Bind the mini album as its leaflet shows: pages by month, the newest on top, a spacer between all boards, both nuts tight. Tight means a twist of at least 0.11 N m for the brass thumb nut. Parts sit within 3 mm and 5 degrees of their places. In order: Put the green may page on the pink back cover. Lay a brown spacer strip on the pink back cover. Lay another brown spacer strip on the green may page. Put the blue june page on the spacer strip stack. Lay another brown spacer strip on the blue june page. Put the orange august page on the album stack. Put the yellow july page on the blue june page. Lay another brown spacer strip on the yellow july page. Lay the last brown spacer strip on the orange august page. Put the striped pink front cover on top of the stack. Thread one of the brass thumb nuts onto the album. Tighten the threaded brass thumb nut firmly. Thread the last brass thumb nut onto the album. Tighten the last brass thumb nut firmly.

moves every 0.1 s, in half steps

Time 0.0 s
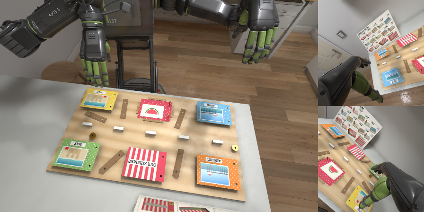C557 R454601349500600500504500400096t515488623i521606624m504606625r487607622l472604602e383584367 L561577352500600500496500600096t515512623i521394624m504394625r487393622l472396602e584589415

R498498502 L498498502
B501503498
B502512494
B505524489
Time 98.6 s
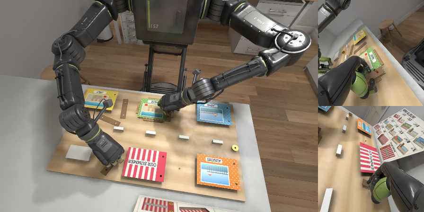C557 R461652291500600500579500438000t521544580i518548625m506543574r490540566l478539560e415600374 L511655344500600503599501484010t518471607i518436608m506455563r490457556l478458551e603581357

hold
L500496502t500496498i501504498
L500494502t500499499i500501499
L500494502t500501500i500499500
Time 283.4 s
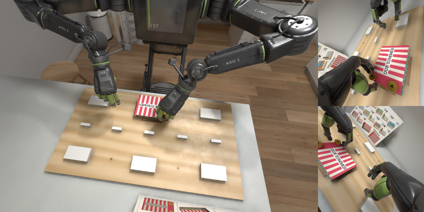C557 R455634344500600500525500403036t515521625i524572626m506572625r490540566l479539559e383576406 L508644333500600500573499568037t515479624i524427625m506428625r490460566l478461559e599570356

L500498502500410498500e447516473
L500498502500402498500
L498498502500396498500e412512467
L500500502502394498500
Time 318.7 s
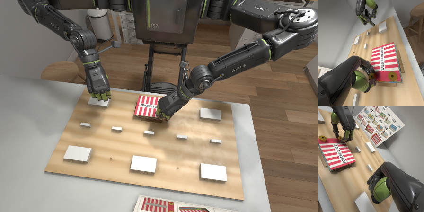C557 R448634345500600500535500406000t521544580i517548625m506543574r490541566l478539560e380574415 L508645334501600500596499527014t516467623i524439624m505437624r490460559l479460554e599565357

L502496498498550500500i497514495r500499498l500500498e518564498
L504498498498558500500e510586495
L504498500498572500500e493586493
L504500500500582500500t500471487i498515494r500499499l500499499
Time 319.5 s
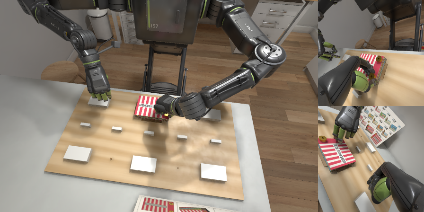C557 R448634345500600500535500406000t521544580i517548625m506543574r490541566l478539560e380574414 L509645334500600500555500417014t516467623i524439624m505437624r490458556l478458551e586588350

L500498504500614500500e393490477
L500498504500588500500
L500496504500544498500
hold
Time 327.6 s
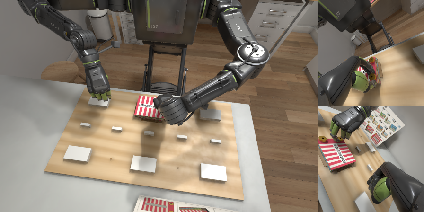C557 R448634345500600500535500406000t521544580i517548625m506543574r490541566l478539560e380574415 L508645334500600500519500402020t513471624i524438625m506434625r490457556l478458551e573586347

L502498502500432500500t501509500i500490501m500491500r500500503l500501502e559498510
L502498502500408500500t501507500i500491500m500494500r500501503l501502505
L502498500500400500500i500494500r500502507l500501504e589490525
L502498502500402500500t501501500r500501503
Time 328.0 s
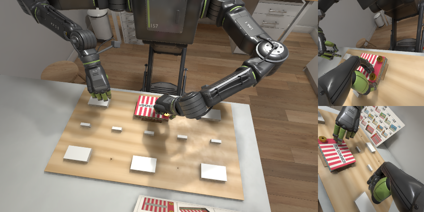C557 R448634345500600500535500406000t521544580i517548625m506543574r490541566l478539560e380574415 L508645334501600500573499432036t514478624i524428625m506427625r490459560l478460555e589585350

L502496502500408502500r500500502l500500502e571474527
L502496500500414502500r500500502
L500496502500422502500r500500503
L498496502500432502500r500500502l500500502e517452512
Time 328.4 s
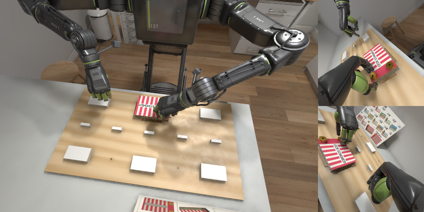C557 R448633345500600500535500406000t521544580i517548625m506543574r490541566l478539560e380574415 L508644333501600500600499491036t515479624i524427625m506427625r490459563l478460557e601578356

L500498502500438500500r500500502
L500498502500444500500e488440503
L498498504502450502500l501500501
L501498506502450500500r500501501
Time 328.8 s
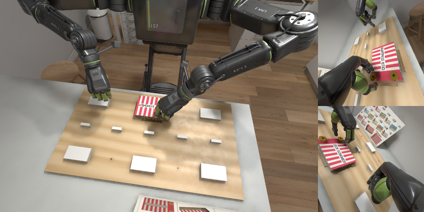C557 R448634345500600500535500406000t521544580i517548625m506543574r490541566l478539560e380574415 L508644333500600500594500534036t515479624i524427625m506427625r490459565l478460559e600567357

L502500504502442498500
L500498500500436500500l500501501
L500498500500426500500e476522484
L500498500500414498500
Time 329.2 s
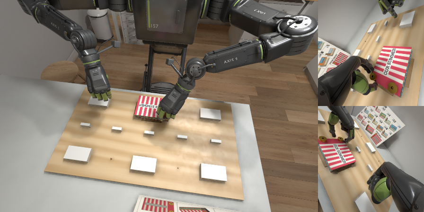C557 R448633345500600500535500406000t521544580i517548625m506543574r490541566l478539560e380574415 L508645334501600500567499574036t515479624i524427625m506427625r490460566l479461560e598570355

L500498500500404498500e437516470
L500500500500398498500
L500500502500396498500e404512470
L500500502502396498500
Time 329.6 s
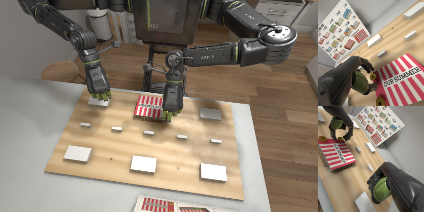C557 R448633345500600500535500406000t521544580i517548625m506543574r490541566l478539560e380574415 L508644333500600500498500600036t515479624i524427625m506427625r490460566l478461560e581573349

L502500502502426498500
L502500504500468498500
hold
hold
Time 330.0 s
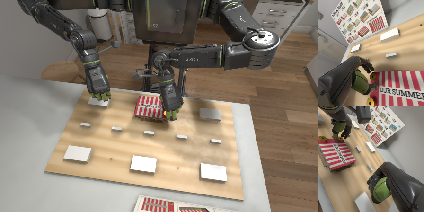C557 R448634345500600500535500406000t521544580i517548625m506543574r490541566l478539560e380574414 L508644333500600500465500594036t515479624i524427625m506427625r490460566l478461560e573576347

hold
hold
hold
L502500500
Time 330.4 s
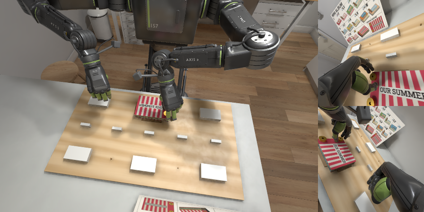C557 R448634345500600500535500406000t521544580i517548625m506543574r490541566l478539560e380574414 L508644333500600500465500594036t515479624i524427625m506427625r490460566l478461560e573576347

hold
hold
Lt500498500i500502500m500503500
Lt500488500i500511500m500512500
Lt500488500i500511500m500512500
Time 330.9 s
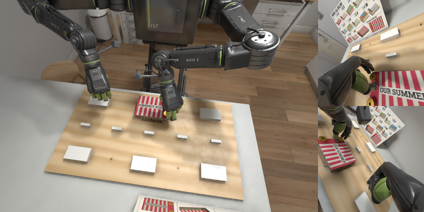C557 R448634345500600500535500406000t521544580i517548625m506543574r490541566l478539560e380574414 L508645333500600500465500594030t515475624i524431625m506431626r490460566l478461560e573576347

L500498502500508500500t500489500i500511500m500511500
L500498502500544502500t501494498i499502499m500502498r500500499l501500499e533486507
L502500502500582502500t502481493i498507497m500507496r500500497l501500497
L502500504500598502500t504470486i498513494m499512492
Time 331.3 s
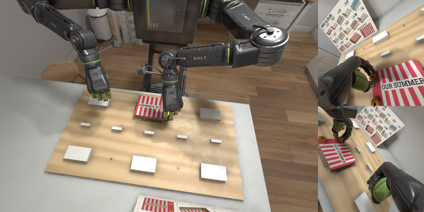C557 R448633345500600500535500406000t521544580i517548625m506543574r490541566l478539560e380573414 L508645333500600500497500600017t515469624i523436625m506438625r490460565l479461559e581573349

L502496502500600502500t504469486i498515494m499513493r500500497l501500497e585486529
L502496502498596502500t503469486i498518494m500516493r500500497l501500497
L500494502498592502500r500500497e557478528
L500494502500584502500r500500497l500500498
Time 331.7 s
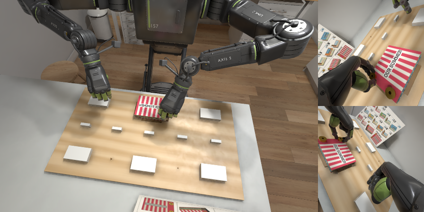C557 R448633345500600500535500406000t521544580i517548625m506543574r490541566l478539560e380574415 L508645333501600500565499576014t516467624i525438625m506438625r490460561l479461555e597570355

L498496502500576504500r500500497l500500498
L498496502498564504500e499458508
L498494500498552502500i496516494r500499498l500499498
L498494500498546500500e504506500
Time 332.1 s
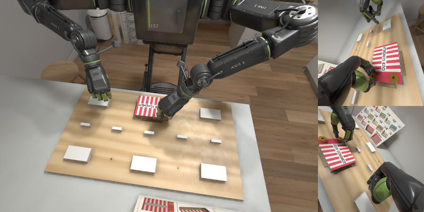C557 R448633345500600500535500406000t521544580i517548625m506543574r490541566l478539560e380574415 L508645333501600501593499536014t516468624i525438625m507439625r491460558l479461553e597562357

L500496500498534502500
Li496515494m499514493r499499499l500499499
hold
hold
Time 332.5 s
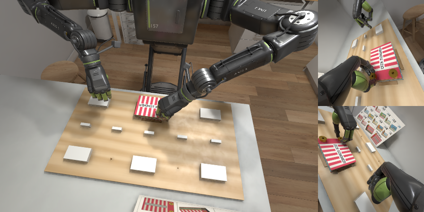C557 R448633345500600500535500406000t521544580i517548625m506543574r490541566l478539560e380574415 L508645333500600500598500521015t516468624i524437625m507439625r490459557l478459551e599566356

Li497517493r500498499l500499499
hold
L500498502500516500500e504526498
L500498502498540498500e514566497
L502498504498554500500
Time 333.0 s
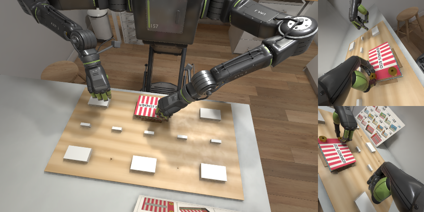C557 R448633345500600500535500406000t521544580i517548625m506543574r490541566l478539560e380574415 L508645333501600500600499507014t516468624i524438625m507439625r490457556l478458551e601573356

L502498504500566500500
L500498502500580500500
L500496502500562502500
L500498504500526502500
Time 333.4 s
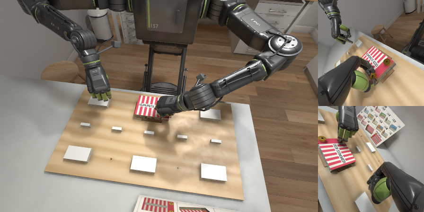C557 R448634345500600500535500406000t521544580i517548625m506543574r490541566l478539560e380574415 L508645334500600500591500459014t518468624i524437625m507439624r490457556l478458551e596583353

hold
Lt499469486
hold
L502498502500502500500
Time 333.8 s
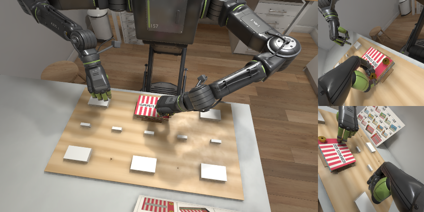C557 R448633345500600500535500406000t521544580i517548625m506543574r490541566l478539560e380574415 L508645334500600500590500456014t517468624i524437625m507439624r490457556l478458551e595583353

L502498502498522498500
L504500502498546498500
L504500502500562500500
L502498502500562500500e446506482
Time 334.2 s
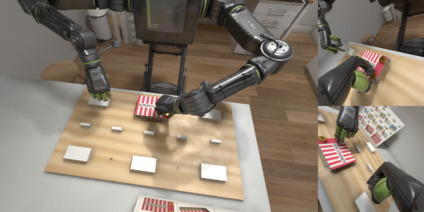C557 R448633345500600500535500406000t521544580i517548625m506543574r490541566l478539560e380574415 L508645334500600500573500432014t517467624i524437625m507439624r490457556l478458551e589586351

L502498502500542500500
hold
hold
hold
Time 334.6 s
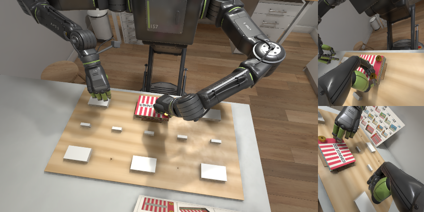C557 R448633345500600500535500406000t521544580i517548625m506543574r490541566l478539560e380574415 L508645334500600500559500419014t517467624i524437625m507439624r490457556l478458551e584586349

L504500502500528500500
L504500502498554500500
L502500504498562498500e440498488
L504500504500560498500
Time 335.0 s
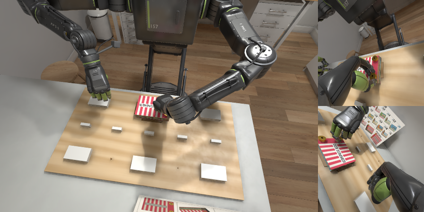C557 R448634345500600500535500406000t521544580i517548625m506543574r490541566l478539560e380574415 L508645334500600499531499405014t517468624i524437625m507439624r490457556l478458551e576586347

L504498504500538500500t498469486m499514494
hold
hold
hold
